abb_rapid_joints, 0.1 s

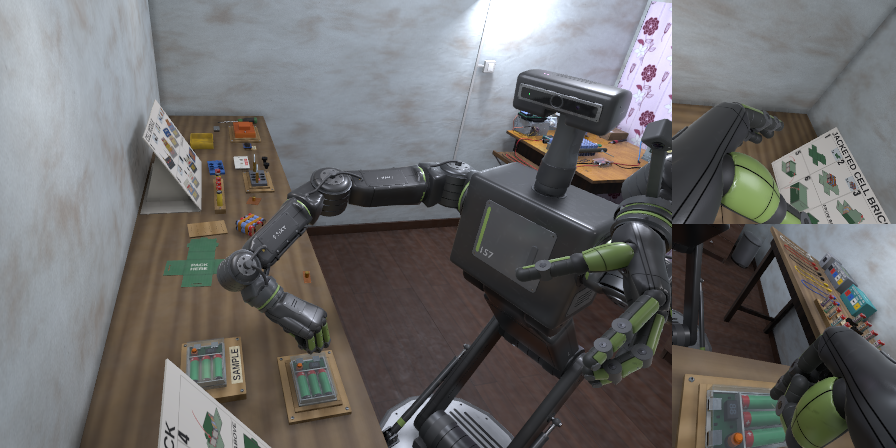R joints 91 22 -106 49 -31 95 71, 502 -114 100, -16 17 -97, -65 73 24, 0, tips 21 44 80, 18 47 124, 6 44 75, -10 40 67, -22 38 60. L joints 131 60 -83 121 67 -97 144, 476 261 474, 79 -39 -48, -39 -91 10, 96, tips 15 12 123, 21 -106 124, 4 -106 125, -13 -107 122, -28 -104 102. Torso joints 383. Base. Camera 871 390 755, -53 -68 -51, -81 57 8
T_ROB_R: MoveAbsJ [90.8,22.3,-106.2,49.1,-30.6,94.9,71.0], vmax, fine, tool0;
T_ROB_R: g_MoveTo 0.0;
T_ROB_R: Set_thumb [20.7,44.3,80.4];
T_ROB_R: Set_index [17.7,47.3,124.4];
T_ROB_R: Set_middle [5.8,43.6,74.7];
T_ROB_R: Set_ring [-10.0,40.1,66.6];
T_ROB_R: Set_little [-22.2,38.5,59.7];
T_ROB_L: MoveAbsJ [130.6,60.3,-82.8,120.7,67.3,-97.1,143.8], vmax, fine, tool0;
T_ROB_L: g_MoveTo 96.0;
T_ROB_L: Set_thumb [15.0,12.0,123.1];
T_ROB_L: Set_index [21.1,-105.7,124.2];
T_ROB_L: Set_middle [4.0,-106.2,125.3];
T_ROB_L: Set_ring [-12.6,-106.9,121.6];
T_ROB_L: Set_little [-28.2,-104.4,102.2];
Set_torso [383.1];
Set_base [0.0,0.0,0.0];

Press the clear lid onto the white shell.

T_ROB_R: MoveAbsJ [93.9,29.7,-106.1,59.7,-30.7,93.4,73.7], vmax, fine, tool0;
T_ROB_R: Set_thumb [20.7,43.7,79.8];
T_ROB_R: Set_index [17.5,48.2,125.0];
T_ROB_R: Set_middle [5.8,43.6,74.6];
T_ROB_R: Set_ring [-10.0,40.1,66.4];
T_ROB_R: Set_little [-21.8,38.6,60.1];
Set_base [0.1,0.1,0.0];
